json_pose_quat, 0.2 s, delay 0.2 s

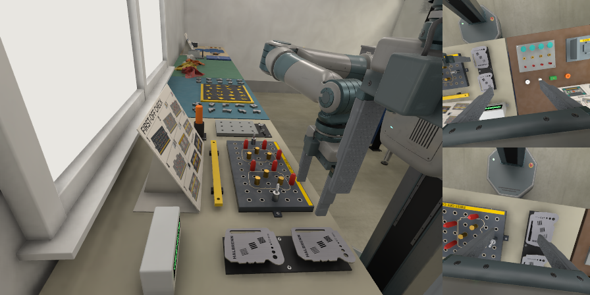R 456 126 97, -1 -1 -100, 0 100 -1, 119. L 570 431 313, 0 0 -100, 0 100 0, 128. Base. Camera 746 581 485, -9 -87 -49, -100 7 6
{"right": {"position": [0.456, 0.126, 0.097], "rotation": [0.003, -0.002, -1.000, 0.005], "gripper": 0.119}, "left": {"position": [0.570, 0.431, 0.313], "rotation": [0.001, 0.001, -1.000, -0.001], "gripper": 0.128}, "base": [0.000, 0.000, 0.000]}

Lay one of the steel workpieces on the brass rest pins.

{"right": {"position": [0.452, 0.213, 0.064], "rotation": [0.000, -0.001, -1.000, 0.001]}}
